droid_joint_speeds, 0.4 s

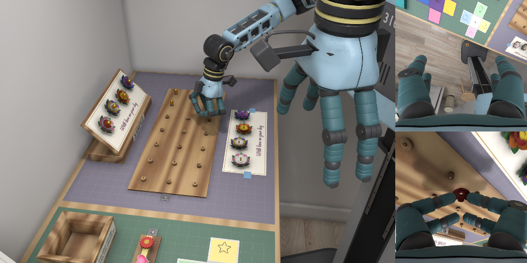R joints -39 63 10 119 -127 61 93, 340 -382 42, 22 7 -97, -34 94 -1, 14, tips 19 -15 109, 19 16 109, -19 10 107, -19 -10 107. L joints 140 63 -105 124 -54 103 -28, 330 219 441, 0 0 -100, 0 -100 0, 112, tips 19 66 131, 19 -66 131, -19 -66 131, -19 66 131. Torso joints 786. Base. Camera 534 523 715, -15 -77 -62, -98 20 -2

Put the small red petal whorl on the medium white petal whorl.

[0.40, -0.48, -0.64, 0.40, -0.83, 0.62, 1.13, 1.00, 0.000, 0.000, 0.000, 0.000, 0.000, 0.000, 0.000, 0.000, 0.000, 0.000, 0.000, 0.000, 0.00, 0.00, 0.00, 0.00, 0.00, 0.00, 0.00, 0.00, 0.000, 0.000, 0.000, 0.000, 0.000, 0.000, 0.000, 0.000, 0.000, 0.000, 0.000, 0.000, 0.000, 0.000, 0.000, 0.000]
